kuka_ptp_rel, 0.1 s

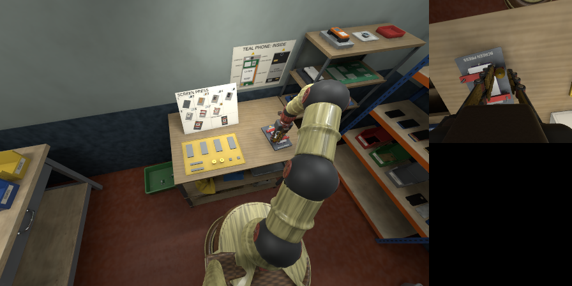R joints 28 39 25 79 0 36 152, 604 -300 66, 0 0 -100, -1 100 0, 34. Torso joints 288. Base. Camera 49 179 967, 53 -6 -84, -11 -99 0

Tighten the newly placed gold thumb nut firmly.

PTP_REL {A1 0.12, A2 -0.22, A3 0.17, A4 0.14, A5 0.39, A6 -0.31, A7 -12.23}
